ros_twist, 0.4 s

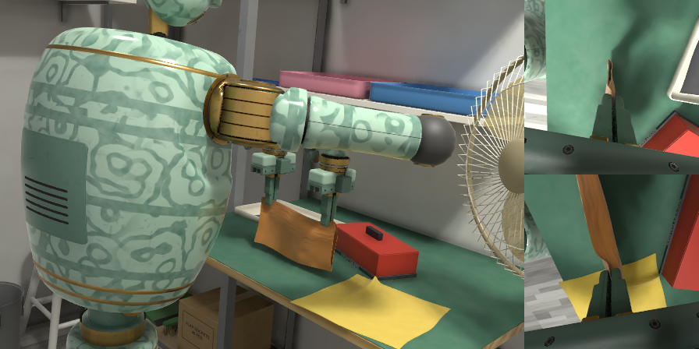R 433 -217 142, 0 1 -100, 97 -22 -1, 3. L 473 -30 141, -1 -1 -100, 97 -23 0, 2. Base. Camera -666 -793 519, 80 56 -22, 59 -81 8

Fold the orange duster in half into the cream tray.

right_twist: {linear: {x: 0.000, y: 0.000, z: 0.000}, angular: {x: 0.00, y: 0.00, z: 0.00}}
right_gripper: {position: 0.005}
left_twist: {linear: {x: 0.000, y: 0.000, z: 0.000}, angular: {x: 0.00, y: 0.00, z: 0.00}}
left_gripper: {position: 0.000}
cmd_vel: {linear: {x: 0.000, y: 0.000}, angular: {z: 0.000}}
